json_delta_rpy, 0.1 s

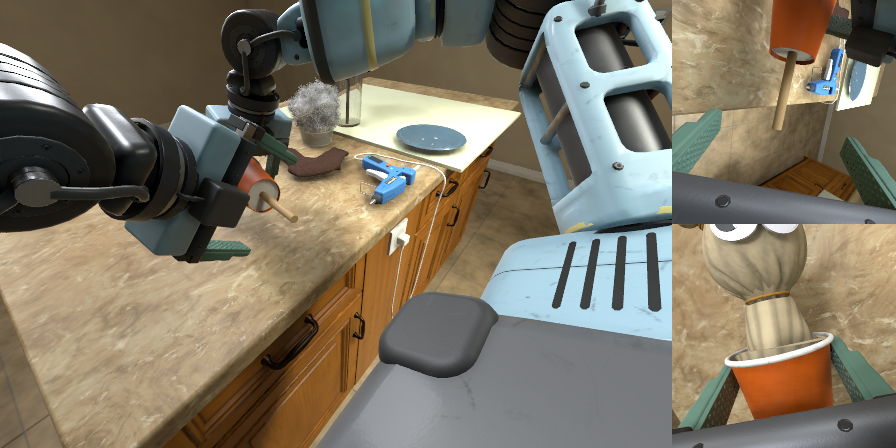R 571 -298 118, 23 16 -96, -23 -95 -21, 79. L 427 -228 176, 16 -75 -64, -8 -65 75, 110. Camera 183 -67 362, 50 -61 -61, -77 -63 0

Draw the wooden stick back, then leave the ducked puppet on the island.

{"right": {"position": {"x": 0.0, "y": -0.1, "z": 0.0}, "grip": 0.69}, "left": {"position": {"x": 0.4, "y": -1.2, "z": -0.4}, "rotation": {"roll": -0.1, "pitch": 0.1, "yaw": -0.2}}}
